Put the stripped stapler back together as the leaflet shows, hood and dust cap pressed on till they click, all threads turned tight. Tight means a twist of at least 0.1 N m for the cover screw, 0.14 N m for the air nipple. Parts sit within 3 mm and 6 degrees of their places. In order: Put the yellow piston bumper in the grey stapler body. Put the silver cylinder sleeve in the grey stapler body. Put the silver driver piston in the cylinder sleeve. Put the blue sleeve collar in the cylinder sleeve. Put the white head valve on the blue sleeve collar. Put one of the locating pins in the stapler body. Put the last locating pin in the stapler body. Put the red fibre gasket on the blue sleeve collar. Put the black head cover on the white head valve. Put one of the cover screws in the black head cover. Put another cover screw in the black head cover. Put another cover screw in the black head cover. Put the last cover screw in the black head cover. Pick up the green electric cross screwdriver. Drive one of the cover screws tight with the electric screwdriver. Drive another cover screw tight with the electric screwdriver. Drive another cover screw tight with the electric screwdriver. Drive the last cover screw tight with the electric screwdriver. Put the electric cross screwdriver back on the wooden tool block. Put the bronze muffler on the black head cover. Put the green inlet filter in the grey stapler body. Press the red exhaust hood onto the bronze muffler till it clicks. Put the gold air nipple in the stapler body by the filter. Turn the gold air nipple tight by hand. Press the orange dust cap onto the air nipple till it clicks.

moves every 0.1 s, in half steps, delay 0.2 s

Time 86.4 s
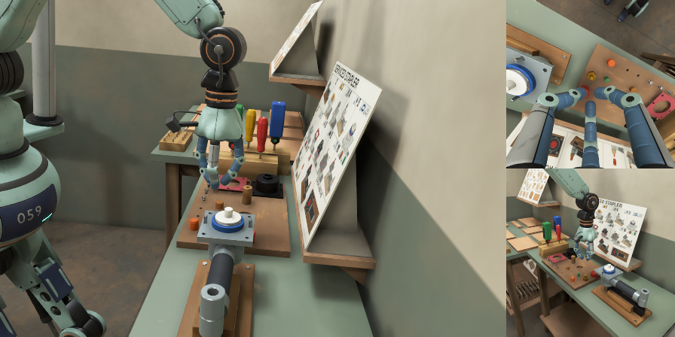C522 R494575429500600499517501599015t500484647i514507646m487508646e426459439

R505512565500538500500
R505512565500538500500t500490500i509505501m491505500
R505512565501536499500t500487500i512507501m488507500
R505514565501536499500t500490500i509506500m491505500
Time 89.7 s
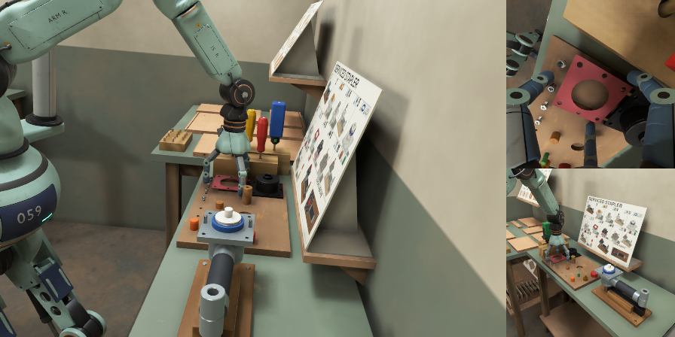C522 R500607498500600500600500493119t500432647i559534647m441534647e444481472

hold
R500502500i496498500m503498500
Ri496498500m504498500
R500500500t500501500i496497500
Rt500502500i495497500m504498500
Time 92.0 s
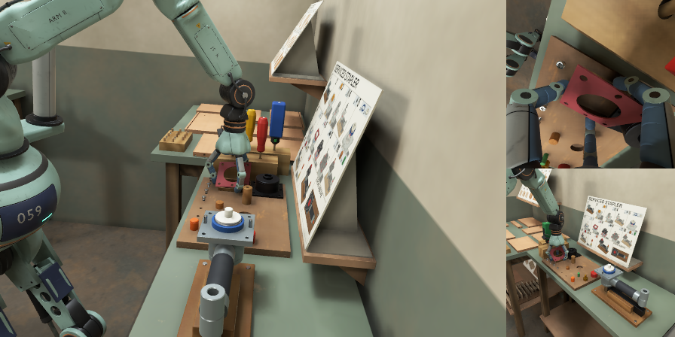C522 R500607498500600500600500493073t500459646i542522646m460522646e445481473

Rt500491500i503503500m494504501
Rt500492500i504503500m493504500
Rt500493500i504504500m495503500
hold
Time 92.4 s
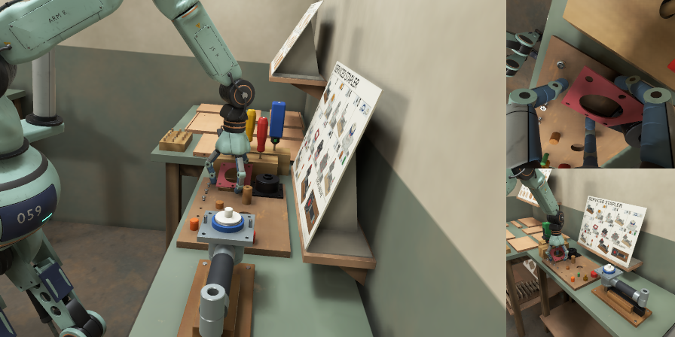C522 R499607498500600500600500493082t500453646i544523646m457524647e445481472

Ri501502500
Rt500494500i504503500m496503499
hold
hold
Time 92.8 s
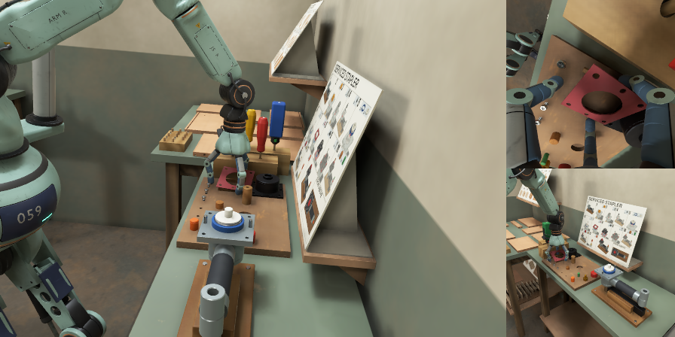C522 R499607498500600500600500493093t500446646i548527646m452527647e445481472

Rm499501500
Rt500496500i504503500m497502500
Rt500495500i505503500m496502500
Rm497502500
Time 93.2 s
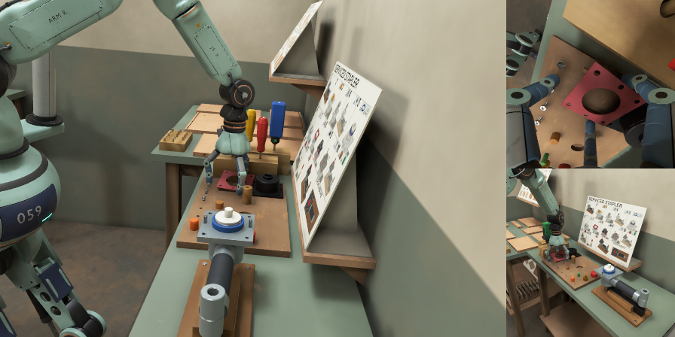C522 R499607498500600500600500493102t500441646i551529646m448530646e445481472

hold
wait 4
Rt500496500i503502500m496502500
hold
Rm497502500
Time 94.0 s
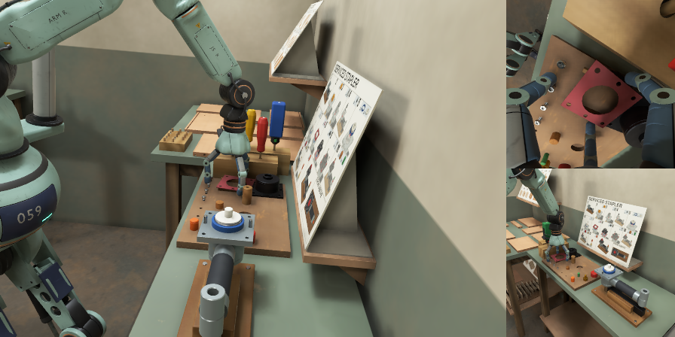C522 R499607498500600500600500493111t500436646i556532646m445532646e445481472

hold
hold
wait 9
R500484500t500501500i499500500m501499500
R500468500t500503500i499499500
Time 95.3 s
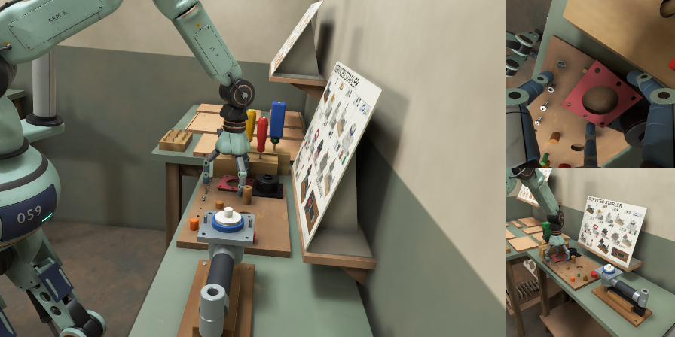C522 R499607498500600500600500493119t500432646i558534647m442534647e445481472

R500460497t500502500
R503460494t500505500i495497500m505497500
R506462489
R509462483t500509500i491495500m509495500
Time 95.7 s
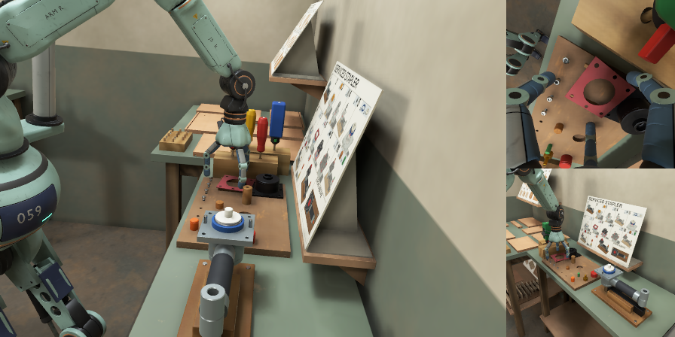C522 R499600497500600500600500493116t500435646i557533646m442533647e442477471

R511466477t500509500i495497500m505498500
R514472472i491495500m509495500
R516480468t500505500i490494500m510494500
R517484466t500505500i489494500m511494500
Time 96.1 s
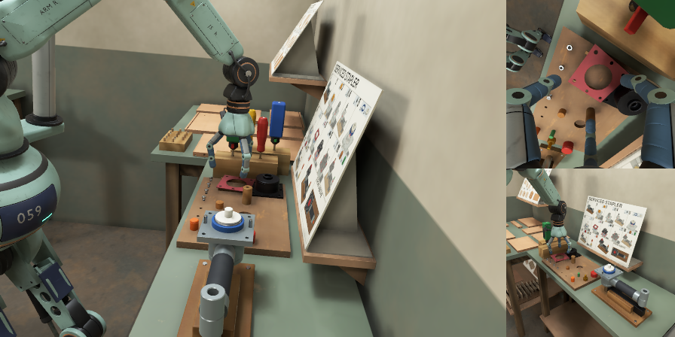C522 R502592493500600500600500493097t500445646i549528646m450529646e440473468

R519490465t500506500i489494500m510494500
R519496462t500507500m510494500
R519502462500500500500t500511500i490494500m510494500
R519506462t500512500i492495500m510494500
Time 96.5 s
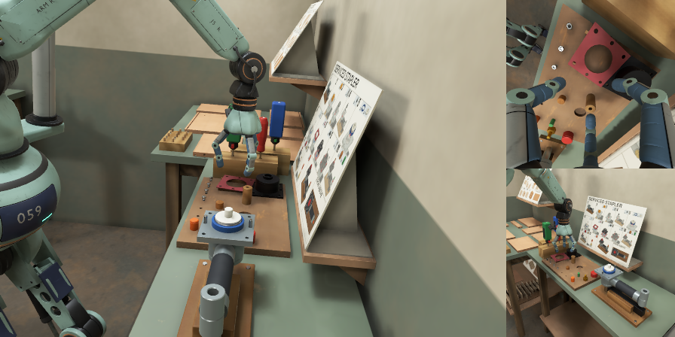C522 R506589485500600500600500493074t500451646i537521647m463522647e440472464

R519512465t500512500i491495500m504497500
R517516466t500511500i496498500m504498500
R513522473t500505500i497498500m503498500
R509526483t500501500m501500500
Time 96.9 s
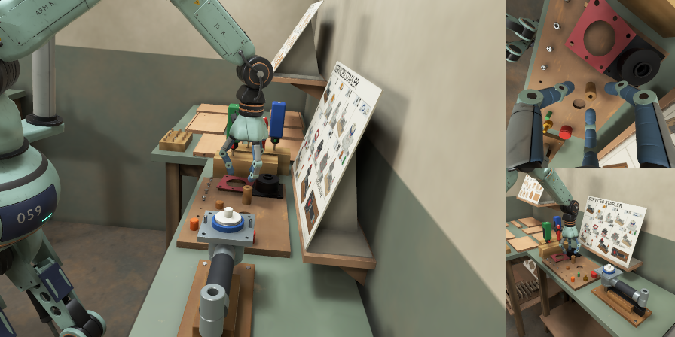C522 R510591477500600500600500493049t500465646i527516647m472516647e442474461

R504518493t500503499i494496498m506497498
Rt500501500i499500500m501500500
Rt500503499i497498499m504498499
Rt500499501i502501501m498501501
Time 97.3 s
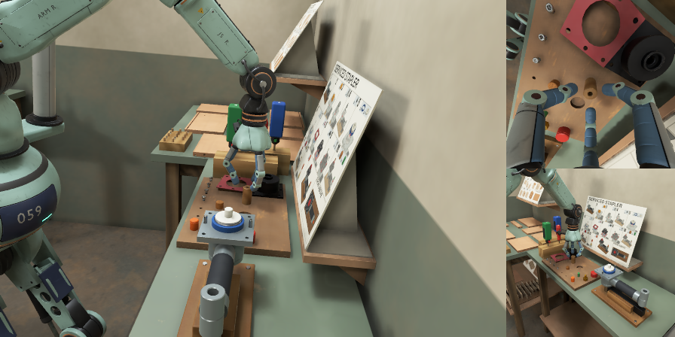C522 R511595474500600500600500493040t500470646i523513646m476514646e445477459

Rt500500501i502501501
Rm498501501
Rt500501500
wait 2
R501506499
R501512499
R500516500
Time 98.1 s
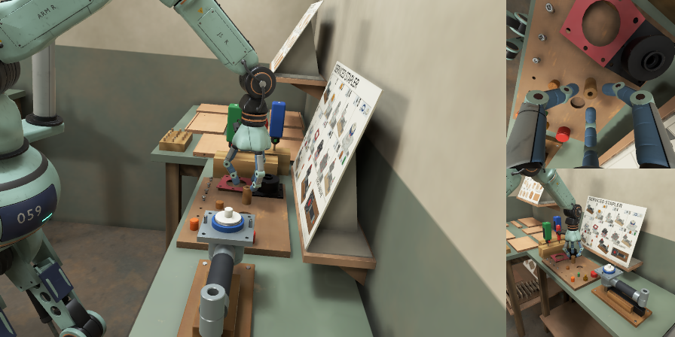C522 R511595474500600500600500493042t500471647i525514647m475515647e445477459

R500520500
R500520500
R500516500
R500512500
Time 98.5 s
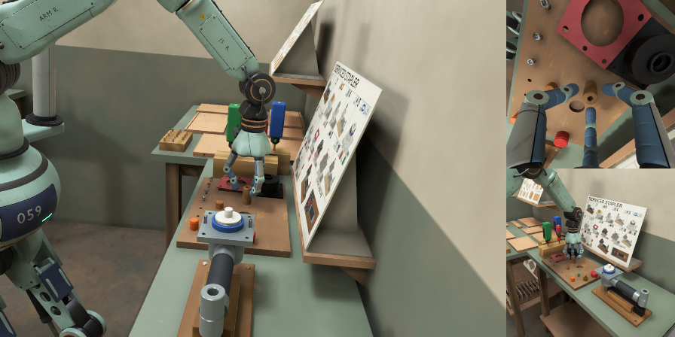C522 R511599474500600500600500493042t500471647i525514647m475515647e446479459

R500508500
hold
hold
Rt500505500i495498500m505497500
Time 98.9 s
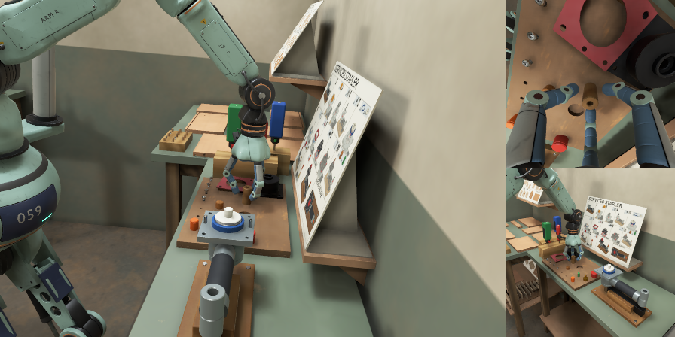C522 R511601474500600500600500493042t500471647i525514647m475515647e447481460

hold
Rt500505500i495497500m505497500
Rt500505500i495497500m505497500
Rt500505500i495497500m505497500
Rt500505500i495497500m505497500
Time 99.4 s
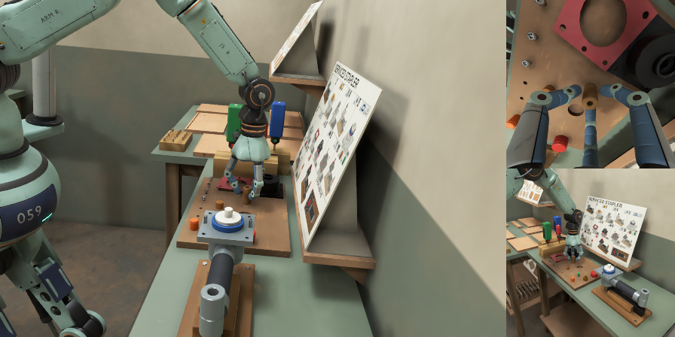C522 R511601474500600500600500493032t500476647i521512647m479512647e447481460

Rt500505500i495497500m505497500
Rt500501500i495497500m505497500
Rt500502499i498499499m502498499
Rt500510495i489493493m512493493
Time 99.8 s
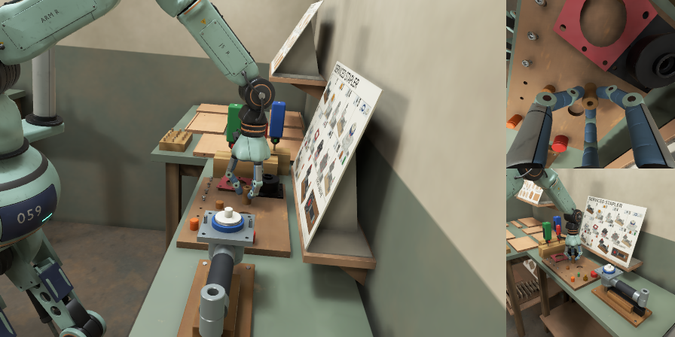C522 R511601474500600500600500493021t500481647i515509647m484509647e447481460

Rt500518491i479488486m521488486
Rt500523488i474485481m527485481
Rt500522488
hold
Ri475486483
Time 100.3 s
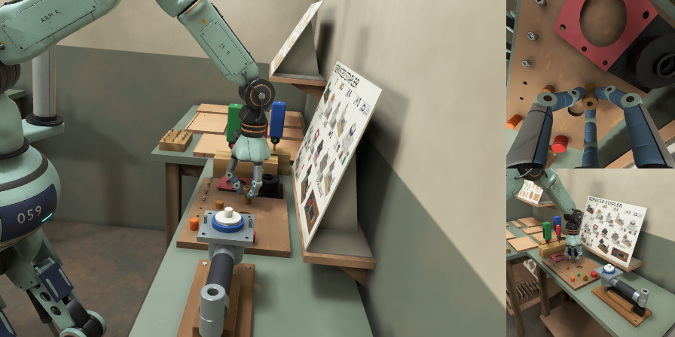C522 R511602474500600500600500493017t500483646i514508646m486508646e447481460

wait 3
R500498497
R500498494
R501498490
R500498486
R499498482
R499498482
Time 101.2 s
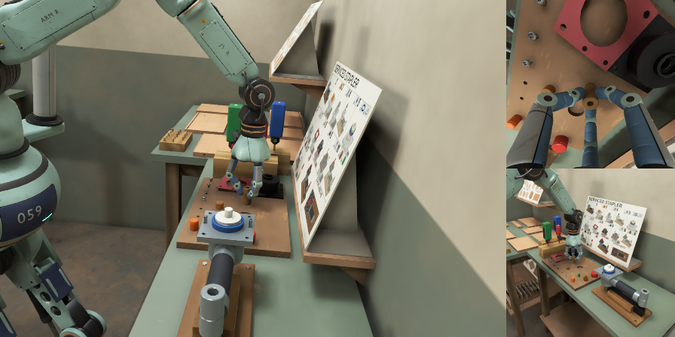C522 R511602473500600500600500493016t500483646i514508646m486508646e447481459

R499498484
R499498487
R500498489
R500498492
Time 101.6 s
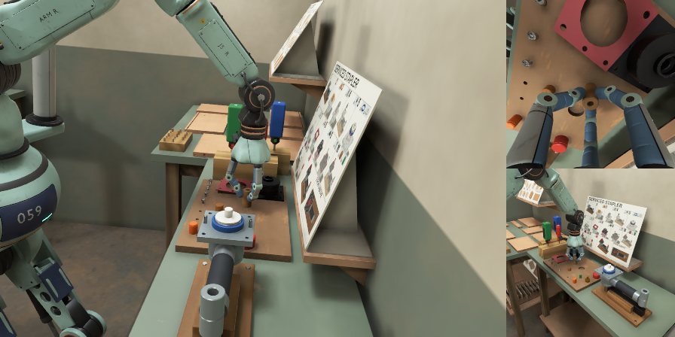C522 R511602469500600500600500493016t500483646i514508646m486508646e447480457

R499498496
R499498501
hold
hold
hold
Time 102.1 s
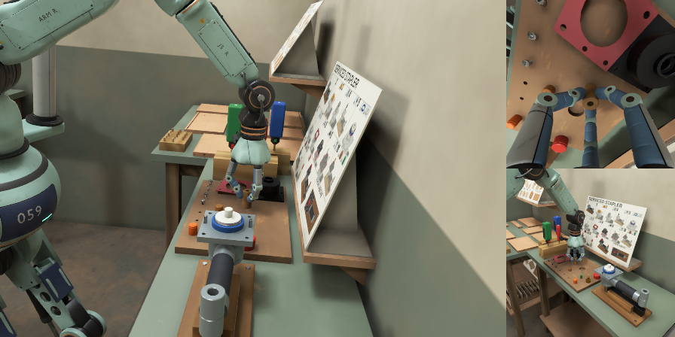C522 R511602468500600500600500493016t500483646i514508646m486508646e447480457

hold
Rt500515492i480489487m520488487
Rt500505498i493496497m507496497
Rt500499500i501500500m499500500
Rt500497500i503501500m498501500
Rt500495500i504502500m497502500
Rt500489500i510506500m491505499
Rt500492500i508505500
Rm494503500
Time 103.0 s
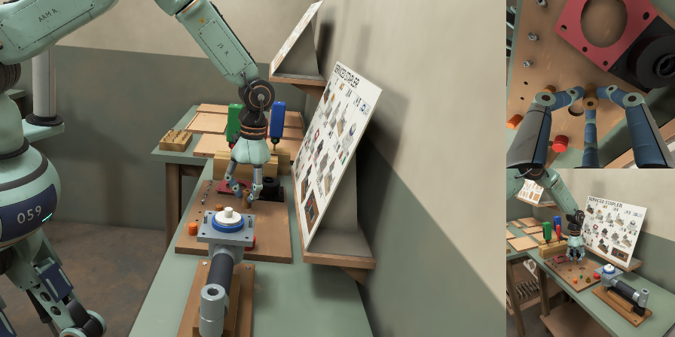C522 R511601468500600500600500493023t500480646i516509646m483510647e447480457

Ri502501500m498501500
hold
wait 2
R500494500
R500474500
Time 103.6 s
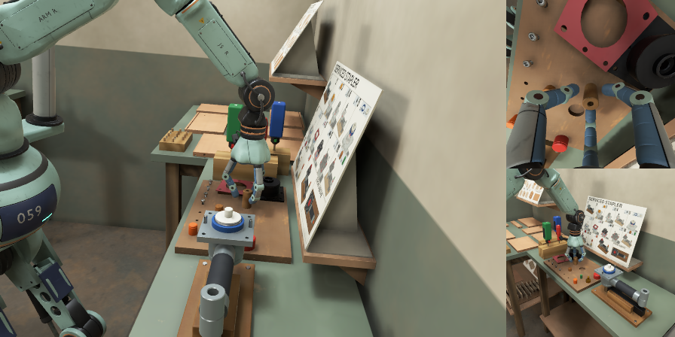C522 R511601468500600500600500493040t500472646i524514647m476514646e447480457

R499456501
R496452513500502500500
R494458525500506500500t500494500i506503500m495503500
R491468540500506500500t500492500i507504500m493504500
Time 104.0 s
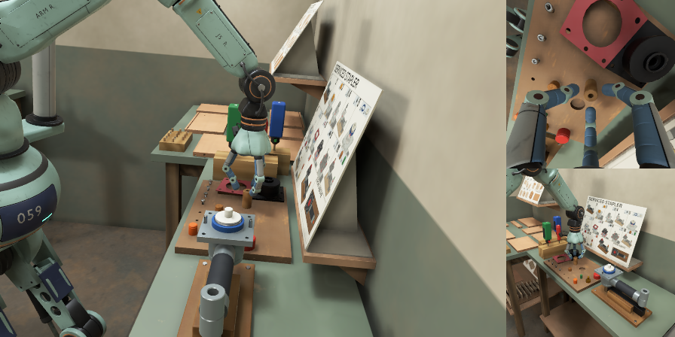C522 R511595469500600500600500493040t500472646i524514647m476514646e445477457

R490478549500506500500t500495500i505503500m495503500
R488488551501506501500t500487500i512507500m488507500
R488498551501506501500t500494500i505503500m495503500
R488510551500506500500t500485500i513508500m487508500
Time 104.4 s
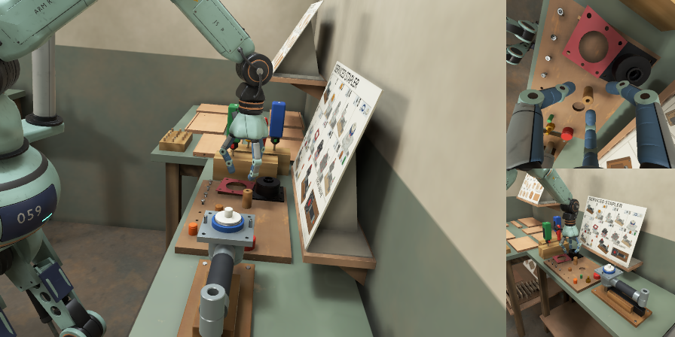C522 R509588478500600500599500488054t500465646i530517647m470517647e441473460

R488520548500506500500t500495500i505503500m495503500
R490532541500506500500t500486500i513508500m487508500
R494542531500506500500t500496500i505503500m495503500
R497544517500506500500t500485500i513507500m487507500
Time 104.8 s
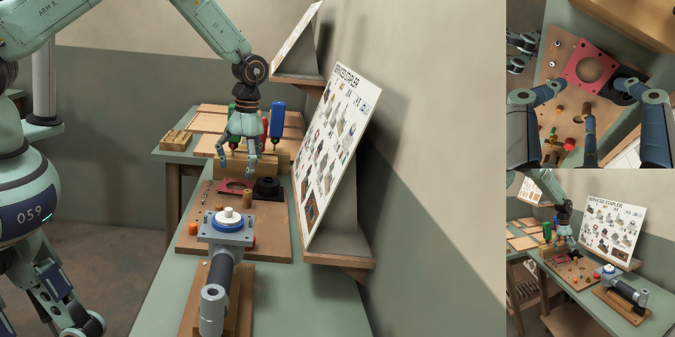C522 R506591489500600500599500483079t500452647i541524647m459524647e441474465

R497540508t500486500i513507500m487507500
R499524504501502499500
hold
Rt500498500
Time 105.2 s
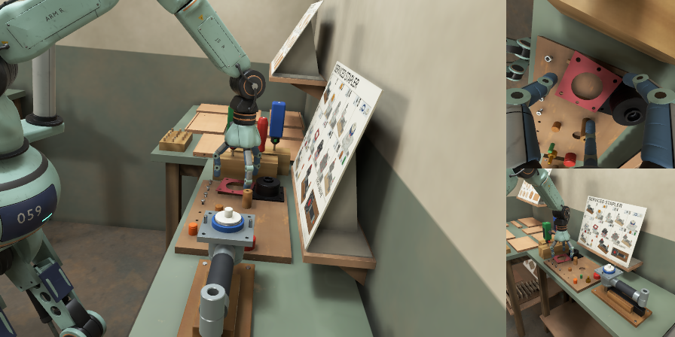C522 R506600493500600500598500480113t500435647i556532647m444532647e444479469

hold
hold
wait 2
R500506500
R500512500
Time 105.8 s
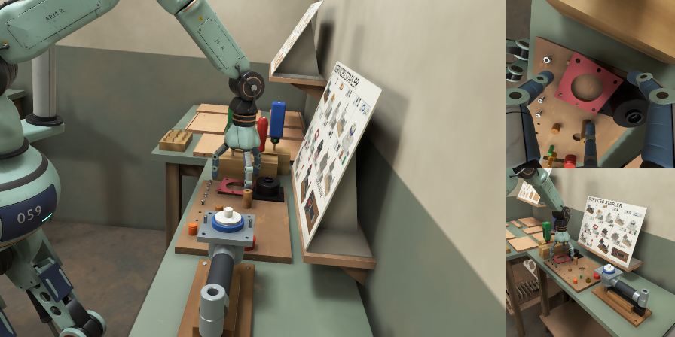C522 R505601493500600500598500479120t500432647i559534647m441534647e445479469

R500518500
R500520500
R500518500
R500514500
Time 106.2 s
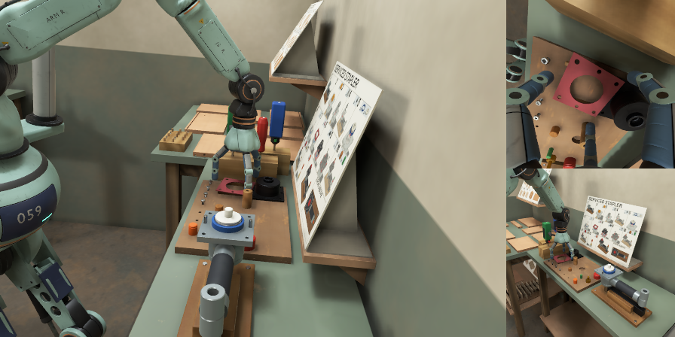C522 R506603493500600500598500479120t500432647i559534647m441534647e445481469

R500510500
R501506499
hold
hold
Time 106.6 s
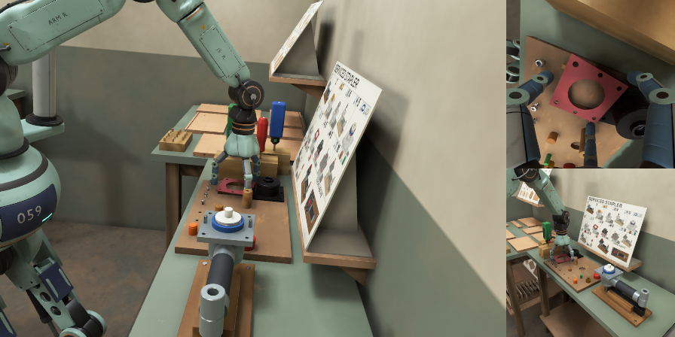C522 R505606493500600500598500479120t500432647i559534647m441534647e447483470

Rt500507500i497498500m503498500
hold
Rt500505500m503498500
Ri497498500m504498500
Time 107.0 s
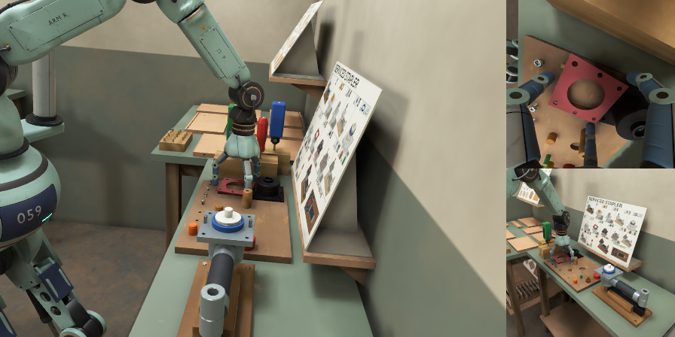C522 R506606492500600500598500479115t500436647i557533647m443533647e447483470

Ri497498500
Rt500501500i497498500m504498500
Rt500502500i497498500m504498500
Rt500503500i496498500
Rt500503500i500501500m499500500
Rt500501500i496499500m504498500
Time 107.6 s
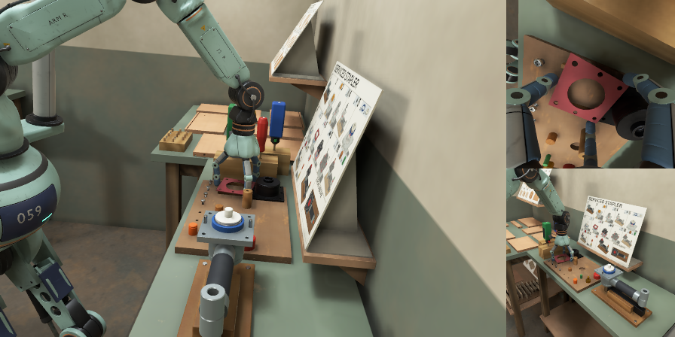C522 R506606492500600500598500479106t500439647i553530647m448530647e447483470

Rt500505500i491495500m510495500
Rt500508500i487492500m514492500
Rm513493500
Ri487495500m513495500
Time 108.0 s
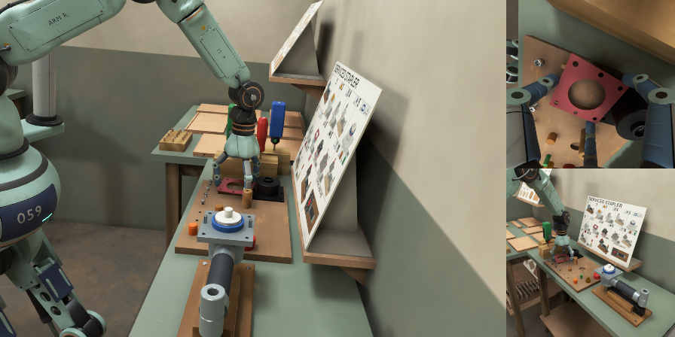C522 R506606492500600500598500479103t500441647i552529647m448529647e447483470

Ri487497500m513496500
hold
Rt500504500
R500498500m514497500
R500486500
R500470500500502500500i487497500
R500440497500514500500
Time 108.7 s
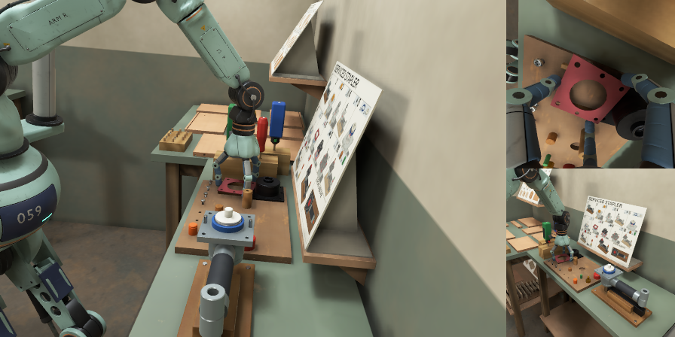C522 R506606492500600500598500479100t500443647i552528647m449528647e447483470

R499416490499526501500i486497500
R499404479500532500500m514497500
R499402467501536501500
R497410452500536503500
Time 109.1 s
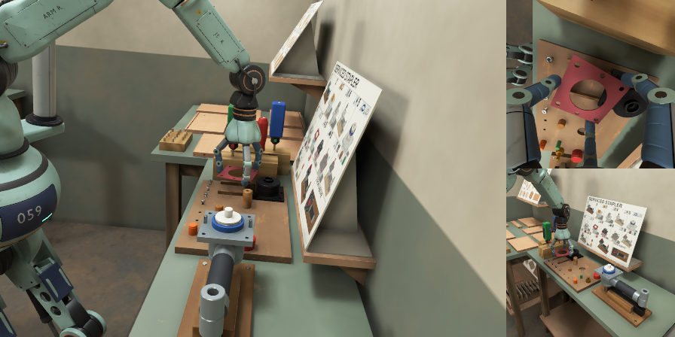C522 R506594491500600500595500469100t500443647i552528647m449528647e442476468

R497416438499534501500i486498500
R496428425499534501500
R496442417500534500500i487498500m514497500
R498454407500536500500t500503500
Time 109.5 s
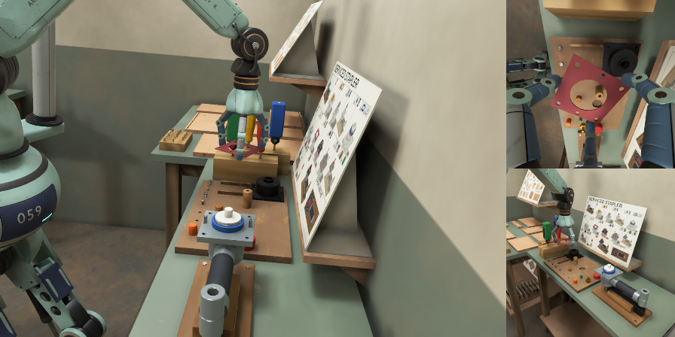C522 R505573481500600500583500445100t500444647i552528647m449529647e433465460

R496464400499536501500
R496474397499534501500i486497500
R496482397499534501500m514497500
R496492397499536501500m514498500
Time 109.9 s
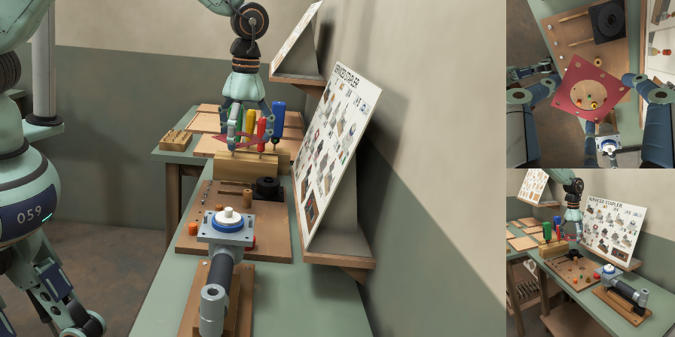C522 R504562461500600501566500424100t500444647i552529647m449529647e427459451

R496498394499536501500
R496504397500534500500t500502500i486498500
R496510394500534500500
R496516397499534501500
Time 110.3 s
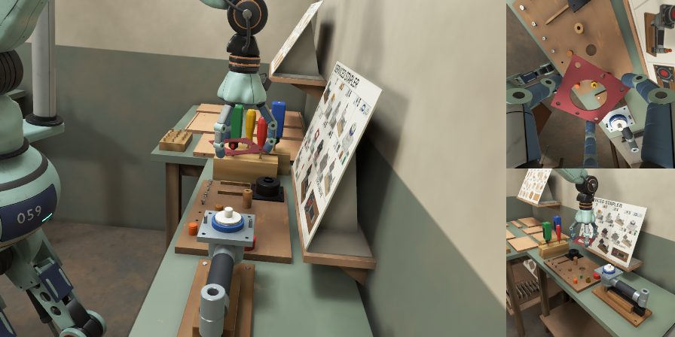C522 R503560437500600501543501410100t500444647i552529647m449529647e426458443

R496520400497534500500
R498526398497536500500
R496530405499534501500
R498534421500530500500
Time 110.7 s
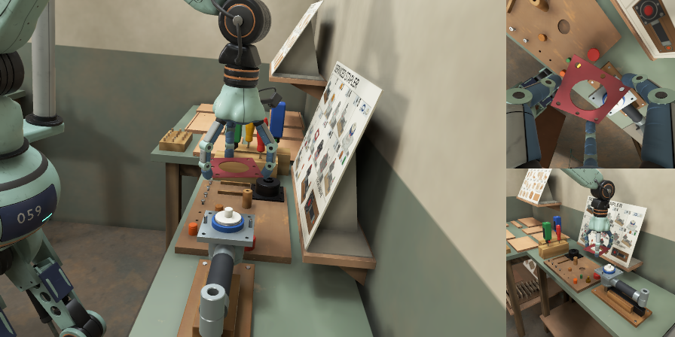C522 R502563414500600501517501402100t500444647i552529647m449529647e427461434

R499538442499522499500
R497540469497512500500
R500536492i486499501m514498500
R500524500
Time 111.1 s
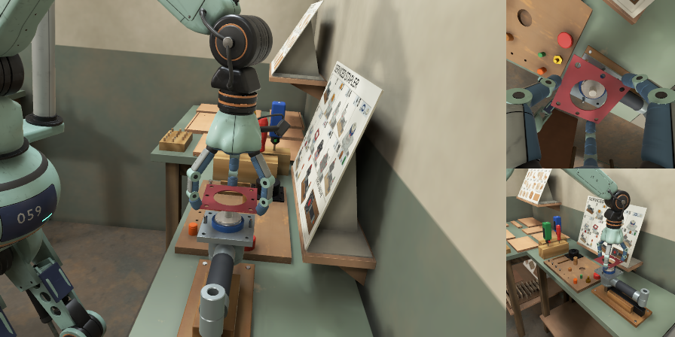C522 R502571396500600502495502400100t500444647i552529647m449529647e431466425

Rt500501500i485498500
Rm515497500
Ri485497500m514497500
hold
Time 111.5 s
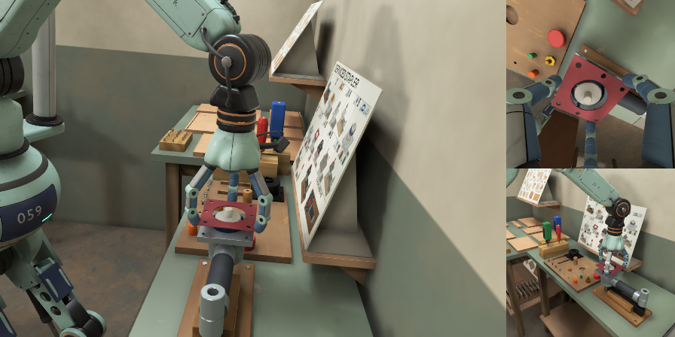C522 R502576395499600501493501400101t500444647i552530647m449530647e433468424

hold
R499502501
R499506501
R500508500
R500508500500502500500
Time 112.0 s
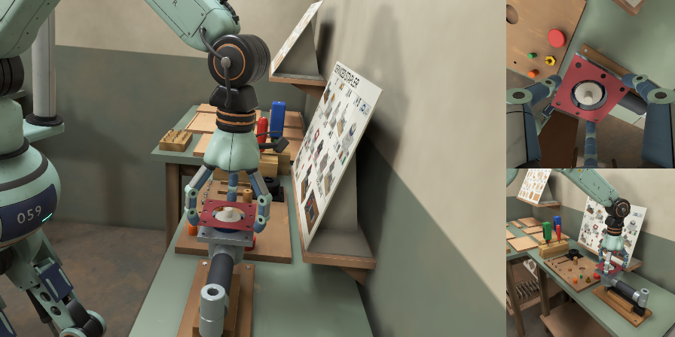C522 R501576396499600501494501400101t500444647i552530647m449530647e433468424

R500506500
R500506500
R500506500
R500508500
